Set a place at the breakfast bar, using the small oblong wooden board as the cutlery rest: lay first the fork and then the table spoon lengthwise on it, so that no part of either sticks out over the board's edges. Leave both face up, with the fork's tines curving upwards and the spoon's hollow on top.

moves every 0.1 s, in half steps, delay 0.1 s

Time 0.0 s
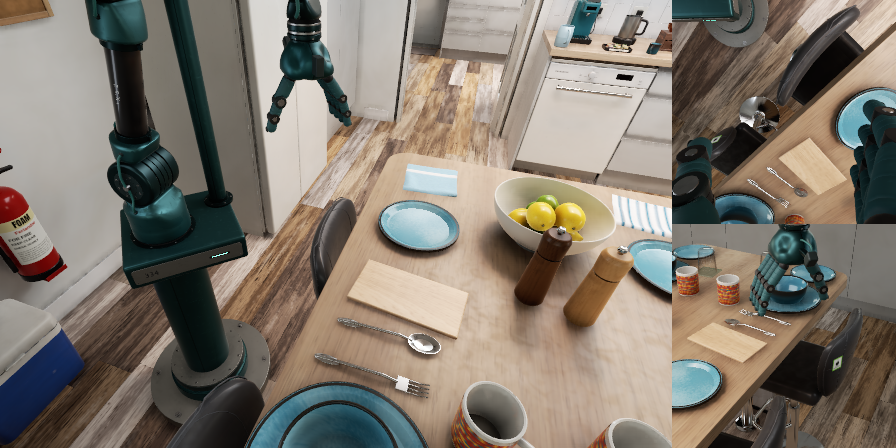C539 R488577430500600500590500543126t500424645i535574647m512574647r488574647l465574647

hold
R502502491t500503500i500496500m500496500r500496500l500496500
R507506476500496500500t500507500i500493500m500493500r500493500l500493500
R515514454500492500500t500510500i500490500m500490500r500490500l500490500
R520520432500488500500t500510500i500490500m500490500r500490500l500490500
R526524413500486500500t500509499i500490499m500490499r500490499l500490499
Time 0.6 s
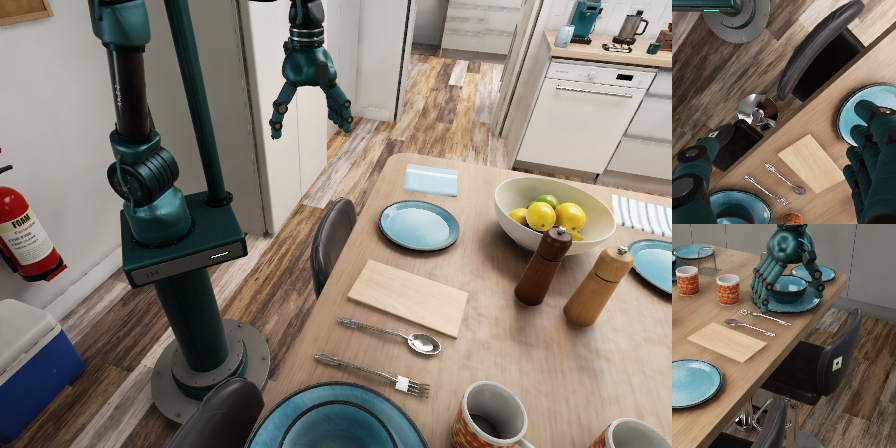C539 R490579423500600500588500547115t500432645i535565647m512565647r488565647l465565647

R530526400500482500500t500508499i500489499m500489499r500489499l500489499
R531528397500478500500t500507500i500489500m500489500r500489500l500489500
R533530395500476500500t500506499i500489500m500489500r500489500l500489500
R531532397498476498500t500507499i500489500m500489500r500489500l500489500
R533532395498474498500t500508499i500488500m500488500r500488500l500488500
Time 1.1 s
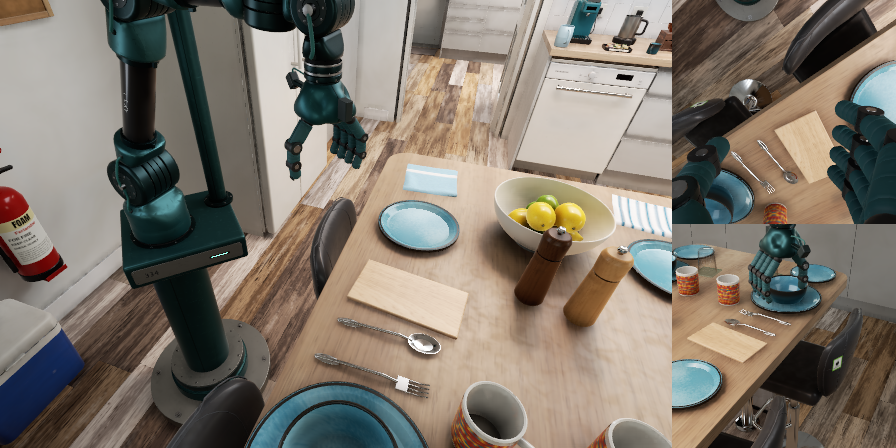C539 R498586398500600501579500562090t500441645i535549647m512549647r488549647l465549647

R531534397498474500500t500509500i500488500m500488500r500488500l500488500
R531536397500474500500t500510500i500488500m500488500r500488500l500488500
R530538400500472498500t500511500i500488500m500488500r500488500l500488500
R531542397498472498500t500512500i500488500m500488500r500488500l500488500
R531546404498474500500t500511500i500488500m500488500r500488500l500488500
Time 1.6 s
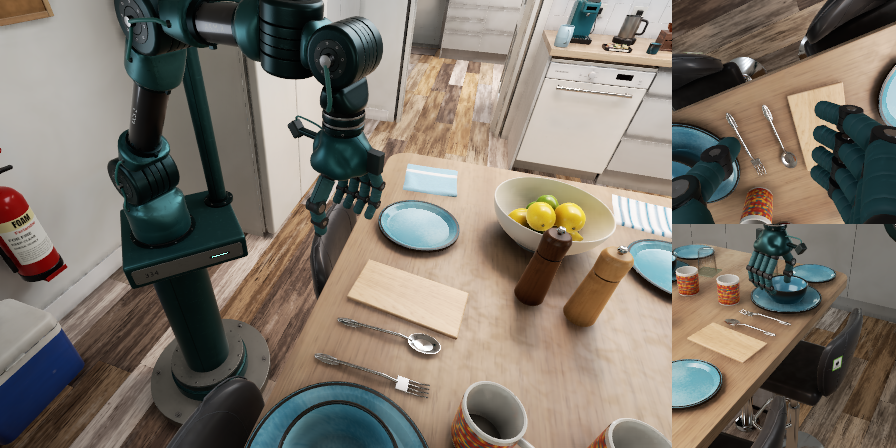C539 R505595371500600501562499579062t500452645i535532647m512532647r488532647l465532647

R531550404500476500500t500511500i500490500m500490500r500490500l500490500
R529556406500476500500t500511500i500495500m500495500r500495500l500495500
R528562410498476498500t500512500i500496500m500496500r500496500l500496500
R527570417498478498500t500512500i500498500m500498500r500498500l500498500
R524578421500480500500t500512500
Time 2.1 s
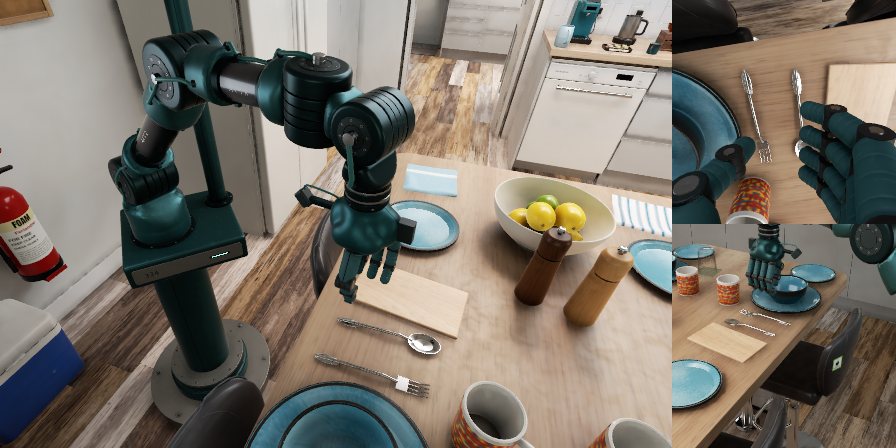C539 R513609347500600500543500590037t500466645i535521647m512521647r488521647l465521647

R519584435500484500500t500504499i500498500m500498500r500498500l500498500
R516586450500488498500t500514495i500494498m500494498r500494498l500494498
R511578467498494498500t500503500i500501500m500501500r500501500l500501500
R506568480t500502500i500501500m500501500r500501500l500501500
R502552491t500507499i500499500m500499500r500499500l500499500
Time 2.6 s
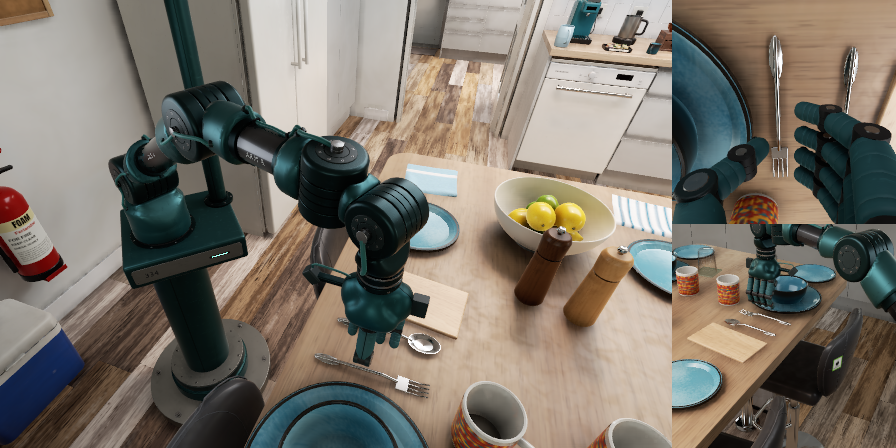C539 R517629334500600500533500594023t500477643i535518646m512518646r488518646l465518646

R499538496500500500500t500500501i500501501m500501501r500501501l500501501
R500520498t500502500i500500501m500500501r500500501l500500501
R500508500t500499501i500502500m500502500r500502500l500502500
Ri500501500m500501500r500501500l500501500
hold
hold
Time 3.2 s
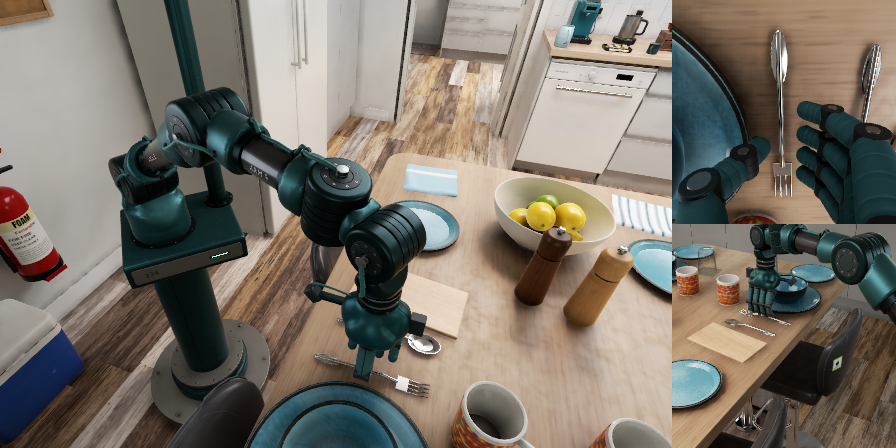C539 R517636333500600500533500594023t500478644i535519647m512519647r488519647l465519647

R500500500
R500506500
R500510498
R500512498
R500512498
R500512500
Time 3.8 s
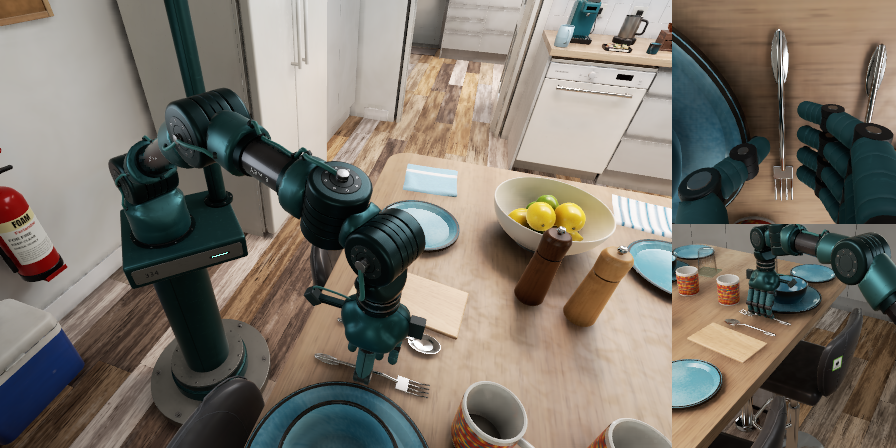C539 R517638333500600500533500594024t500478644i535519647m512519647r488519647l465519647

R500514500
R500512500
R500512500
R500512500
R500512500
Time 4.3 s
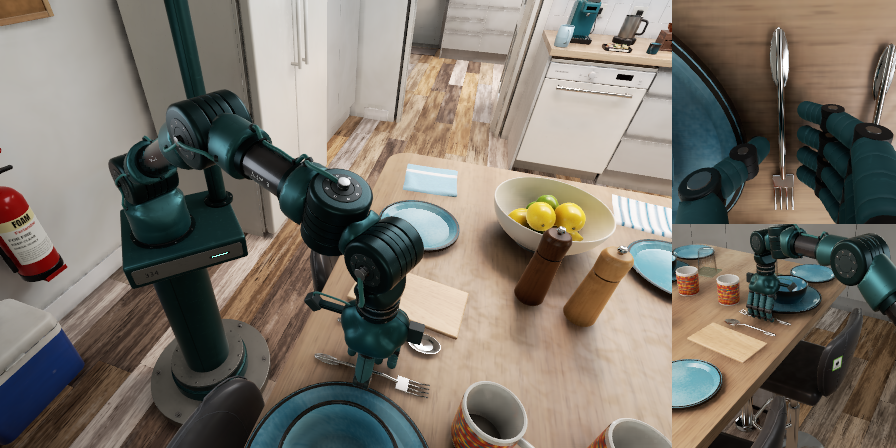C539 R517641332500600500533500594024t500478644i535519647m512519647r488519647l465519647

R500512500
R500512500
R500500500
Ri500501500m500501500
hold
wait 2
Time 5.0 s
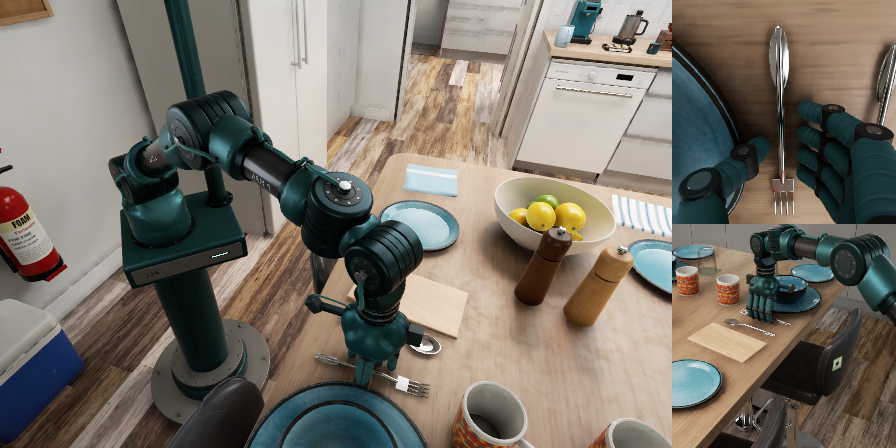C539 R517642333500600500533500594024t500478644i535520647m512520647r488519647l465519647

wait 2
R500500502
R501502504
R501506504
R501510504
R500500500r500501500l500501500
R500500500
hold
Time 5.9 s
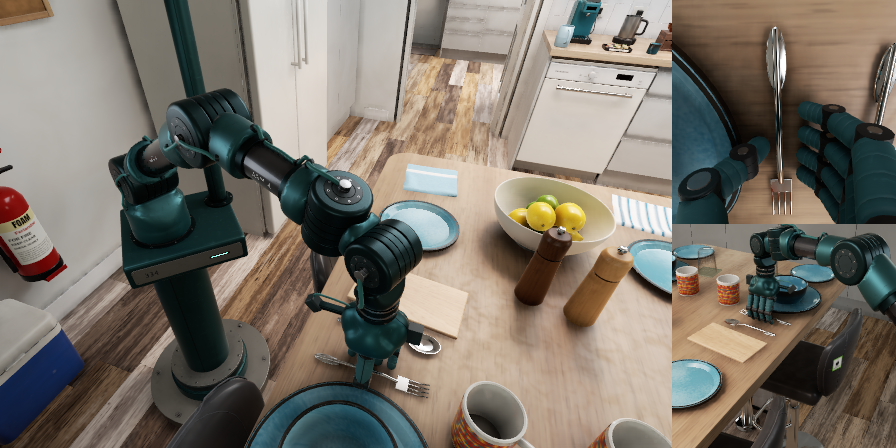C539 R517642333500600500533500594024t500478644i535520646m512520646r488520647l465520647

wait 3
R500500502t500503500i500497500m500497500r500497500l500497500
Rt500505500i500495500m500495500r500495500l500495500
hold
Rt500505500i500495500m500495500r500495500l500495500
Rt500505500i500495500m500495500r500495500l500495500
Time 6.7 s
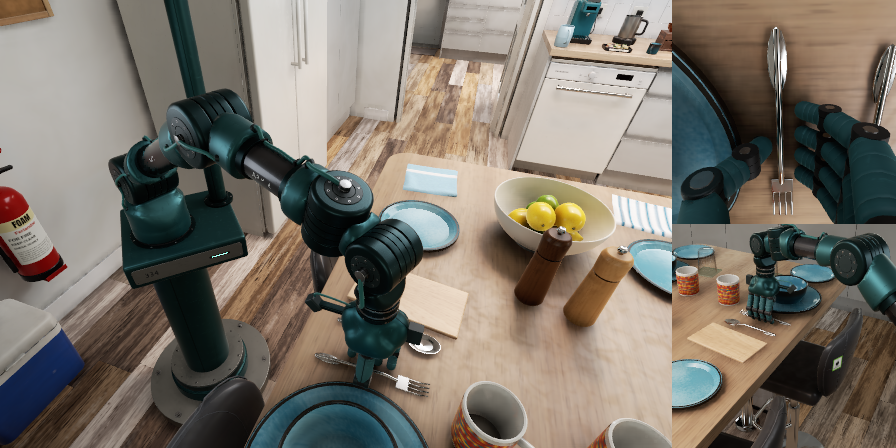C539 R517642333500600500533500594018t500480644i535516646m512516646r488517647l465517647

Rt500505500i500495500m500495500r500495500l500495500
Rt500505500i500495500m500495500r500495500l500495500
Rt500499500i500498500m500499500r500498500l500499500
Rt500504498i500499499r500499499l500499499
Rt500507497i500499499m500498499r500498499l500498499
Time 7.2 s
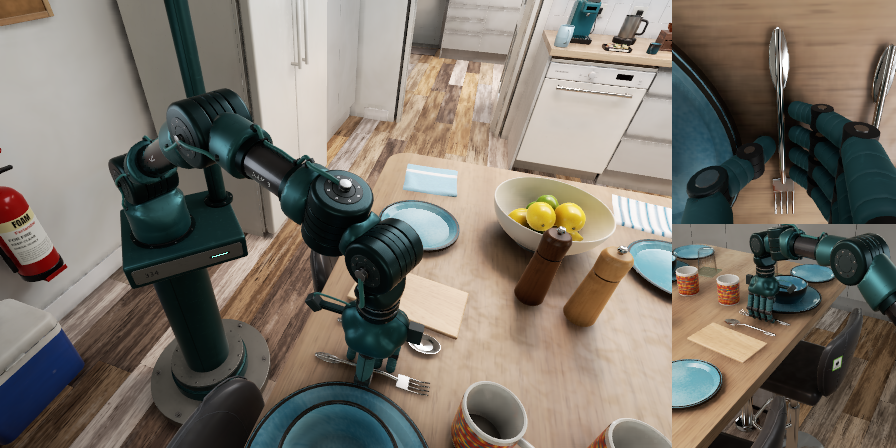C539 R517642333500600500533500594012t500482645i535512647m512512647r488512647l465512647

R500494500t500508497
R500480500500502500500i500498499
R507466513i500497499r500497499l500497499
R520460535500504500500m500497499
R533464560500506500500
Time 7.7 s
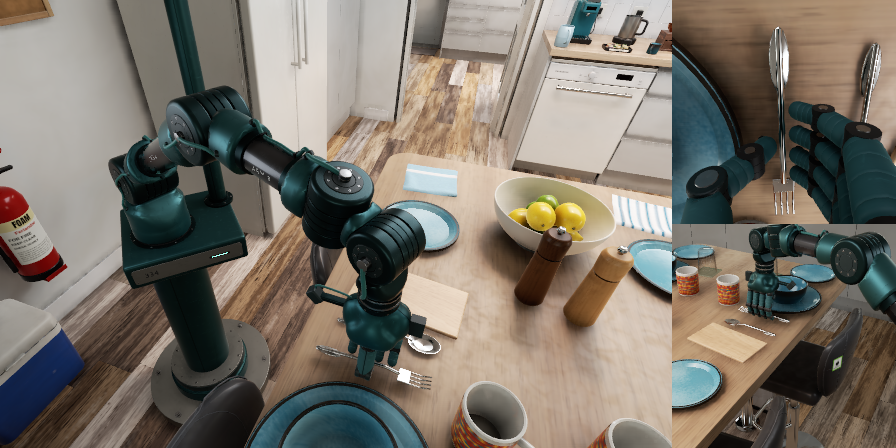C539 R518638335500600500534500594011t500484644i535512647m512512647r488512647l465512647

R542474581500508500500
R548486592500508500500
R551494595500508500500
R548504590500508500500
R544510583500508500500
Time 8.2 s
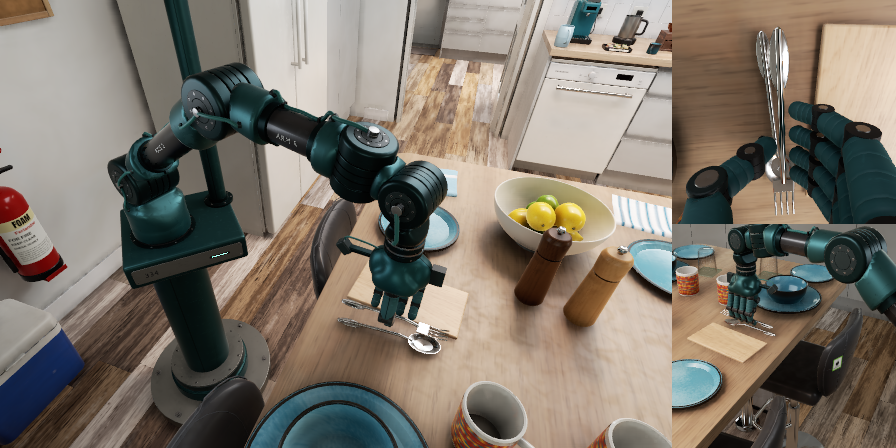C539 R530633356500600500541500591011t500484644i535512647m512512647r488512647l465512647

R535520566502506500500
R526528548502504500500
R516530529
R507526515
R500516502
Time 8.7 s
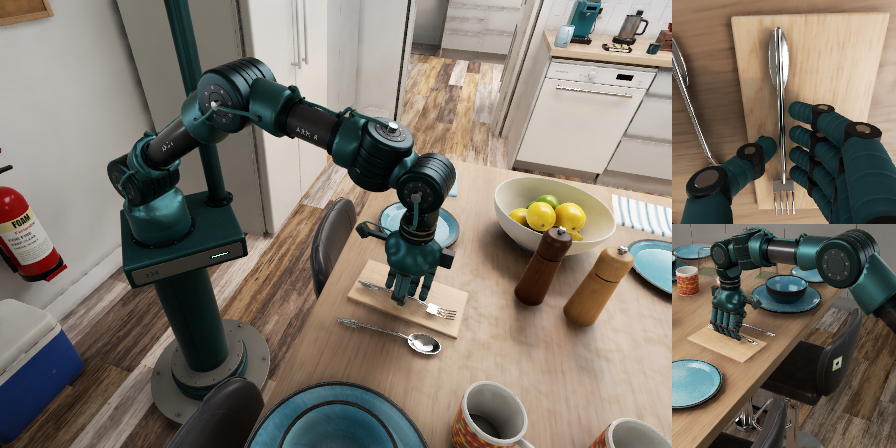C539 R537639370500600500544500590011t500484644i535512647m512512647r488512647l465512647

hold
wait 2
Rt500503499i500499499m500499499r500498499l500498499
R500498500t500499500i500499500m500499500r500499500l500499500
Ri500501500m500501500r500501500l500501500
Rt500499500i500501500m500501500
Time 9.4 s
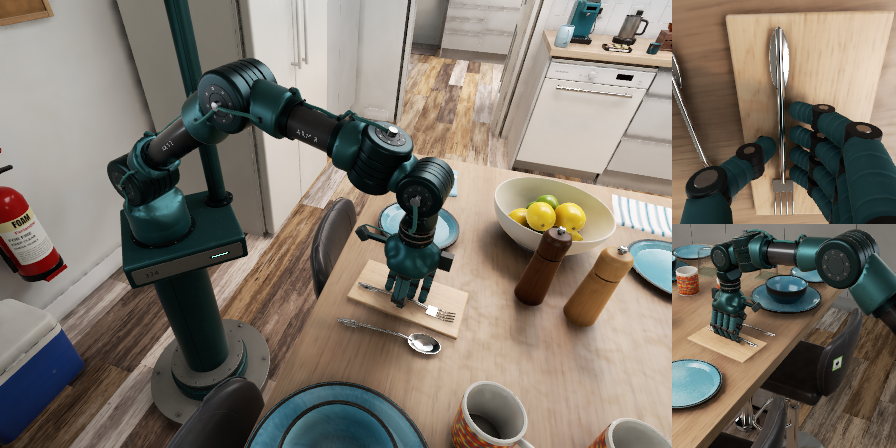C539 R537640370500600500544500590012t500483644i535512647m512512647r488512647l465512647

Rt500499500i500502500m500502500r500502500l500502500
Rt500499500i500502500m500502500r500502500l500502500
Rt500495500i500505500m500505500r500505500l500505500
Ri500506500m500506500r500506500l500506500
Rt500497500
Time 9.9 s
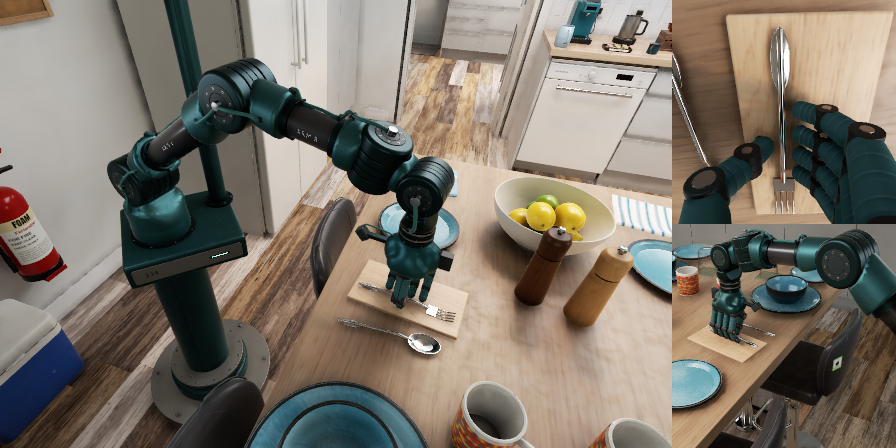C539 R537640370500600500544500590018t500480645i535516647m512516647r488516647l465516647

R500492500
R500478500
R494460489500498500500
R481450467500492500500
R466458446500490500500
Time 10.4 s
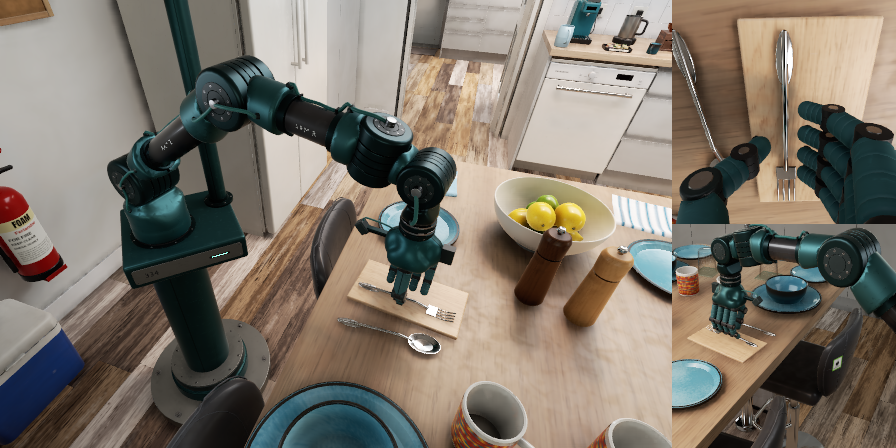C539 R535633367500600500542500591024t500478645i535520647m512520647r488520647l465520647

R457484431500488500500
R459510433500488500500
R468530445500490500500
R480534465
R490532484498498500500
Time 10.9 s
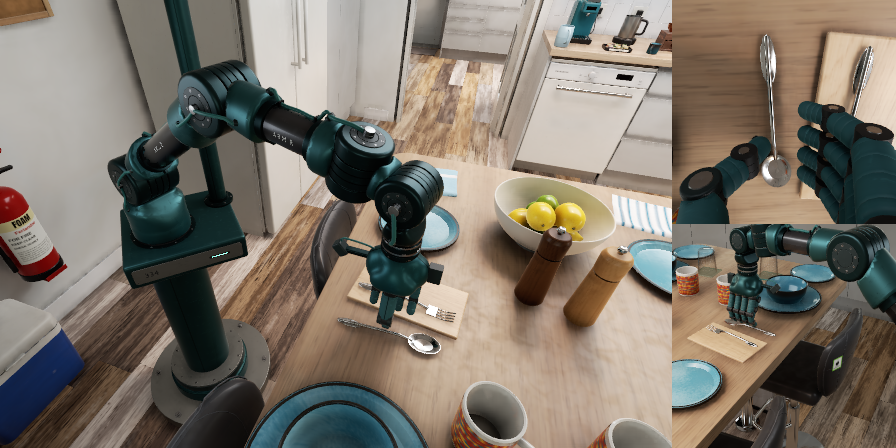C539 R527634353500600500534499594024t500478645i535520647m512520647r488520647l465520647

R497522495
hold
R500502500500500500500
hold
hold
R500506500
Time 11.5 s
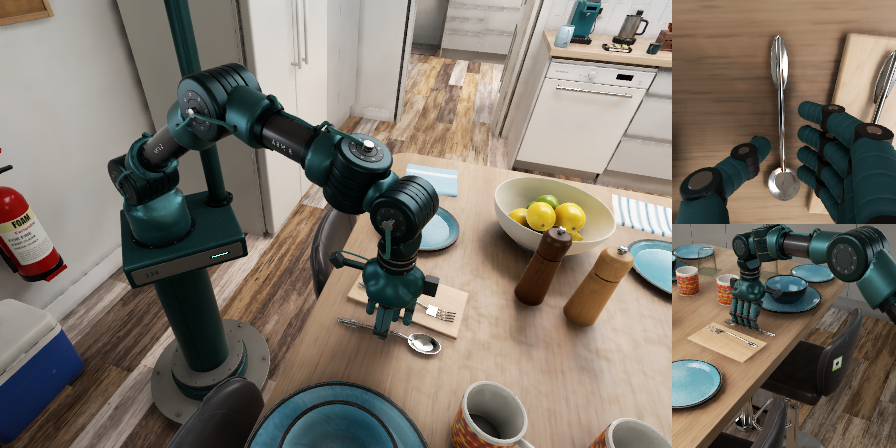C539 R526638352500600500534500594024t500478645i535520647m512520647r488520647l465520647

R500514500
R500520500
R500518500
R500514500
R500510500
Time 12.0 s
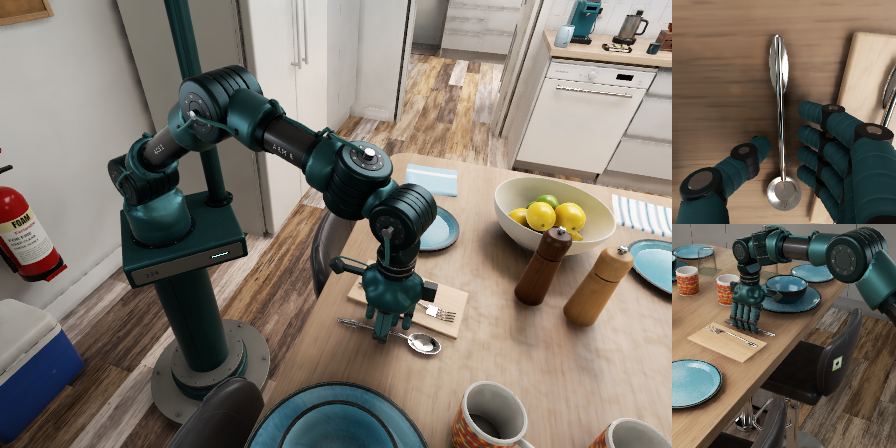C539 R526642352500600500534500594024t500478645i535520647m512520647r488520647l465520647

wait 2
Rt500502500i500498500m500498500r500497500l500497500
Rt500505500i500495500m500494500r500494500l500494500
hold
Rt500505500i500495500m500494500r500494500l500494500
Rt500505500i500495500m500494500r500494500l500494500
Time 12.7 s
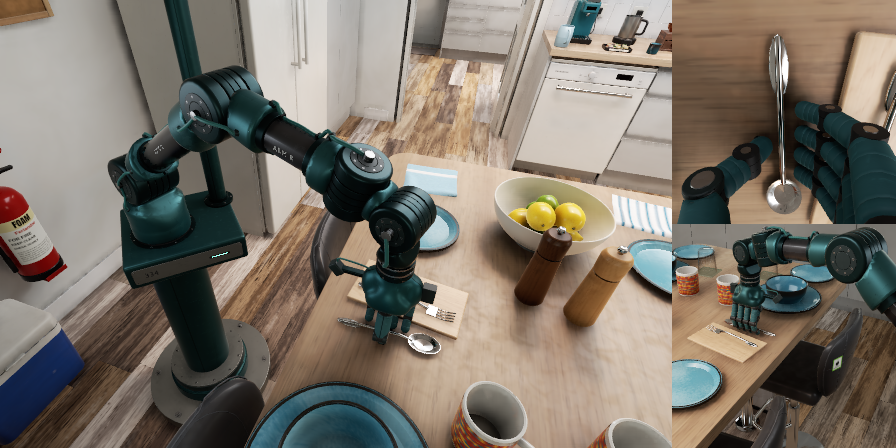C539 R526642352500600500534500594016t500481645i535516647m512515647r488515647l465515647

Rt500505500i500495500m500494500r500494500l500494500
Rt500501500i500495500m500494500r500494500l500494500
Ri500494499m500499499r500499499l500499499
Rt500505498i500499499m500498499r500498499l500498499
Rt500509497i500499499m500497498r500497498l500498498
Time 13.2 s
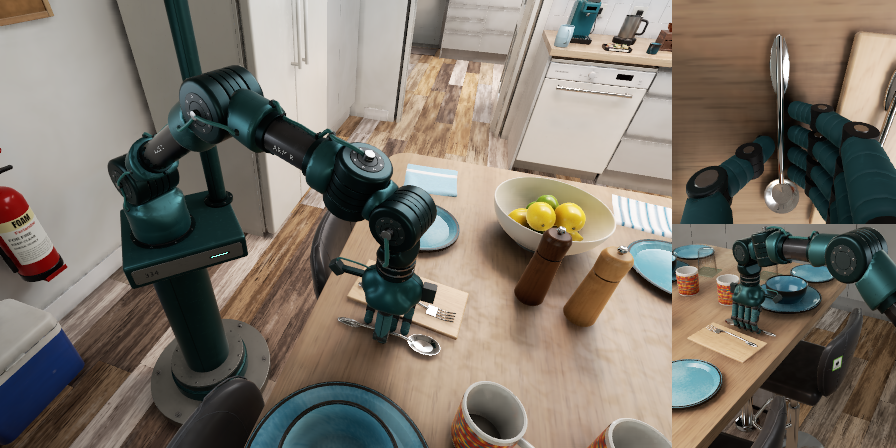C539 R526642352500600500534500594011t500482645i535511647m512511648r488511648l465510648

Rl500496499
R500490500
R502476502i500498499l500497499
R509456512500502500500
R516446529500506500500
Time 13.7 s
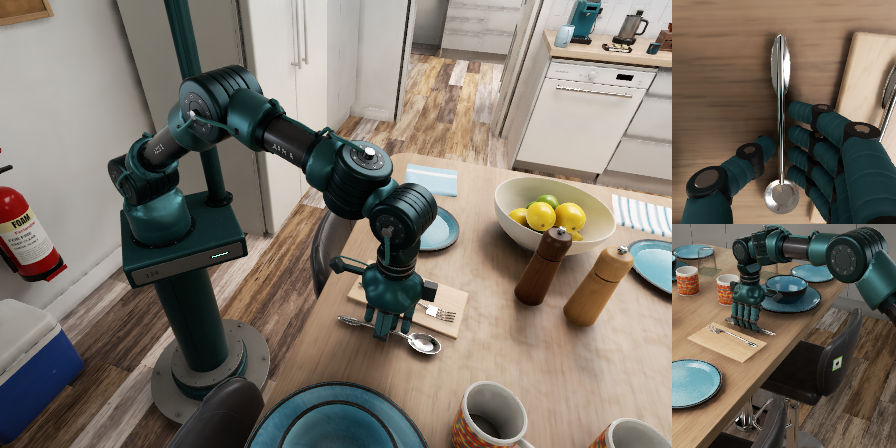C539 R526640352500600500534500594010t500483645i535512647m512511647r488511647l465510647

R530450555500508500500
R538466574500508500500
R547484586500508500500
R547498584500508500500
R541518575502508500500
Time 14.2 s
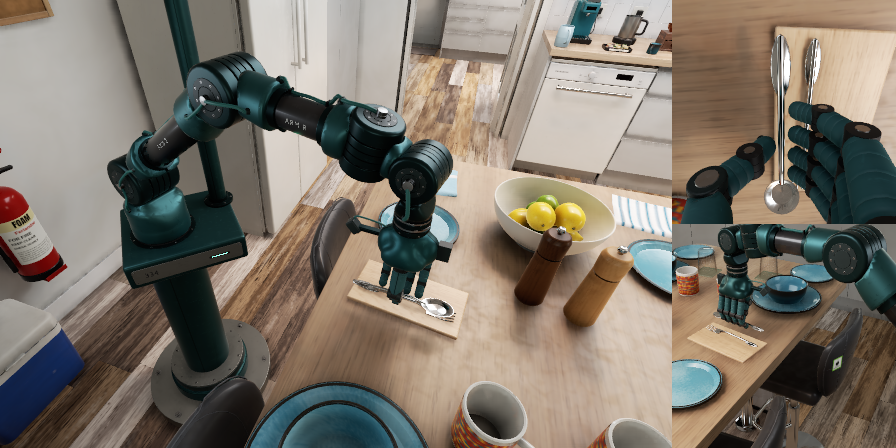C539 R534630366500600499540500592010t500483645i535512647m512511647r488511647l465510647

R534528564502506500500
R523536542500504500500
R514540526500502500500
R504534509
R501524504
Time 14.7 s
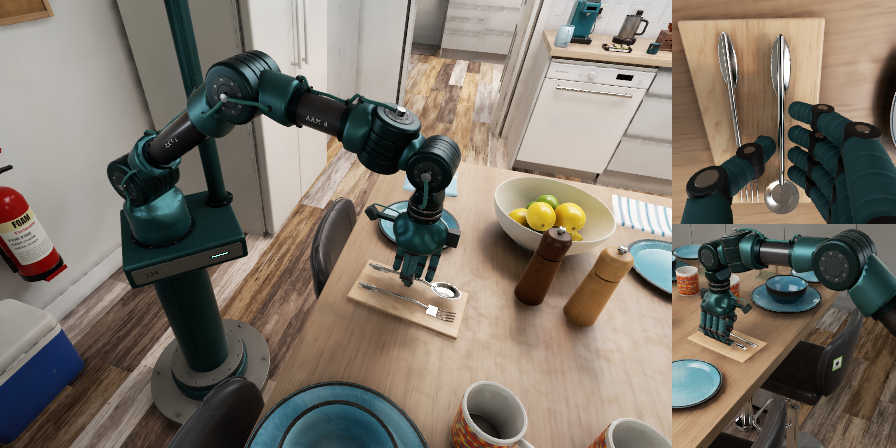C539 R542638380500600500544500590010t500483645i535512647m512511647r488511647l465510647

R500510500
R500504498
hold
hold
R500500500t500504498i500498499m500498499r500498499l500498499
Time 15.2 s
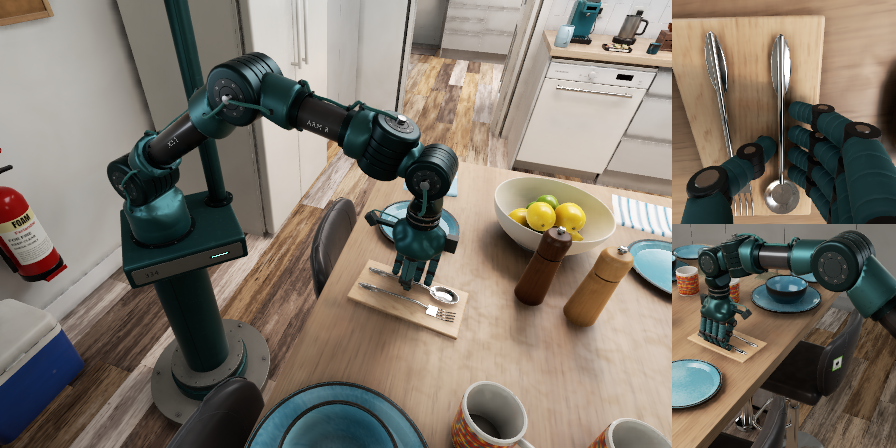C539 R542640381500600500544500590010t500483645i535512647m512512647r488511647l465511647

Rt500499500i500499500m500499500r500499500l500499500
R500498500i500501500m500501500r500501500l500501500
Rt500499500
Rt500499500i500502500m500502500r500502500l500502500
Rt500499500i500502500
Rt500495500i500505500m500505500r500505500l500505500
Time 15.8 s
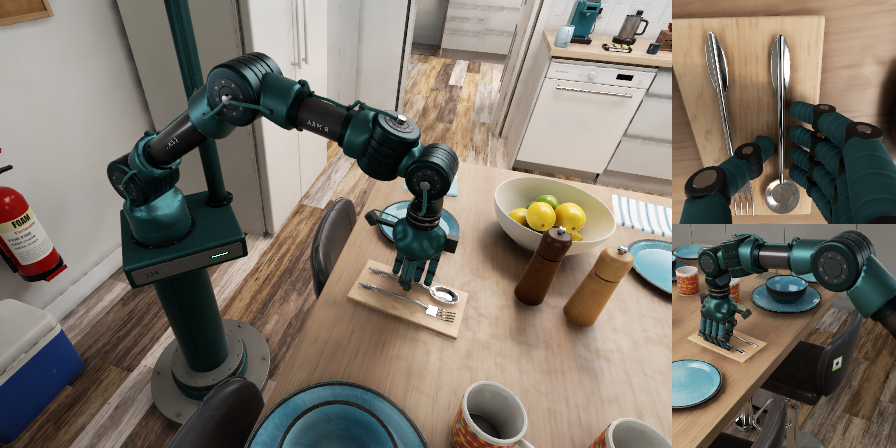C539 R542640381500600500544500590013t500481645i535513647m512513647r488512647l465512647

R500498500t500495500i500506500m500507500r500507500l500508500
R500486500t500496500
R500472500t500499500
R495450503
R485432507l500500499
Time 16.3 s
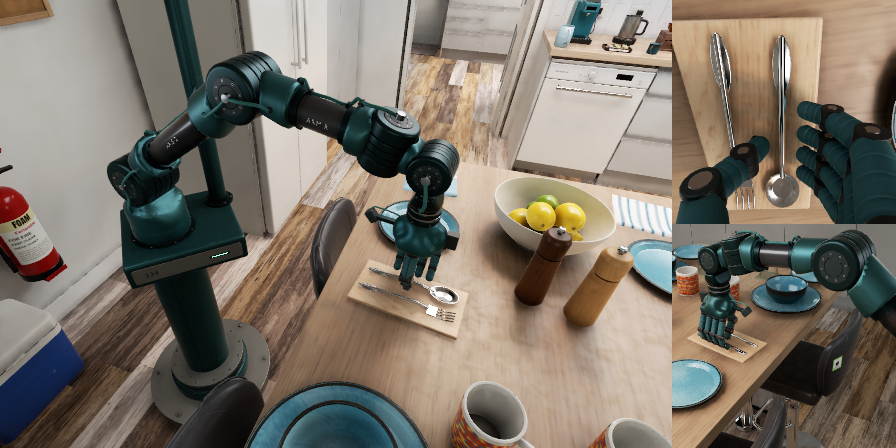C539 R542636381500600500544500590024t500477645i535520647m512520647r488520647l465520647

R468418515r500500499
R456416522t500500499m500500499
R448420525
R446428526
R454442522
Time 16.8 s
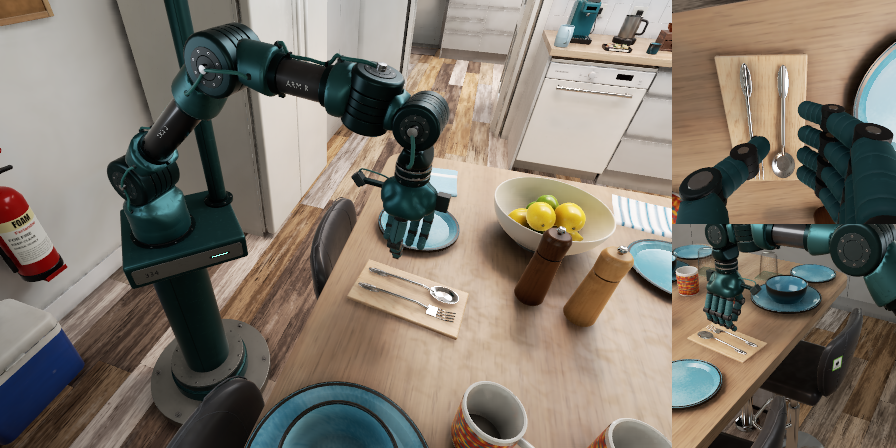C539 R533618385501600500544500590024t500478645i535520647m512520647r488519646l465520646

R466458515
R483478508
hold
hold
hold
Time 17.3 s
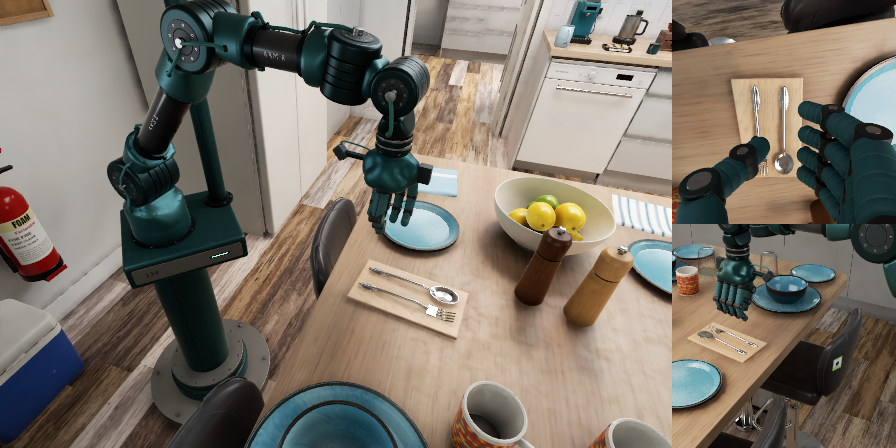C539 R526609388500600500544500590024t500477644i535520647m512520646r488520646l465520646

R500500500
hold
hold
hold
hold
